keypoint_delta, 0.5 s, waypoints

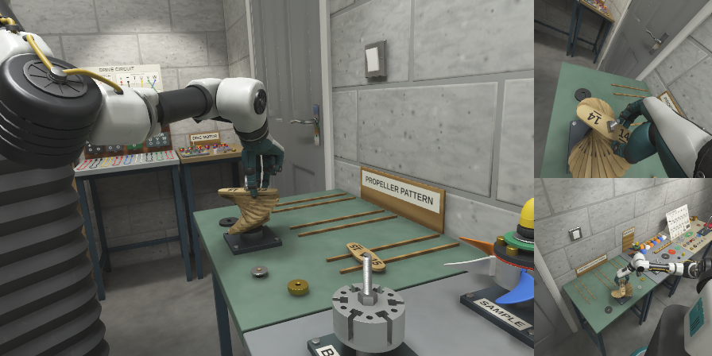R -34 194 752, -4 100 5, 30 -3 95, 29, tips 15 24 124, 24 69 126, 7 67 125, -10 43 56, -22 42 51. Base. Camera 322, -2 22 97, 100 7 0

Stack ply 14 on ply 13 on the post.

R500500500496500486504499512t500494500i500508500m500509500r500499503l500499503 B500500500
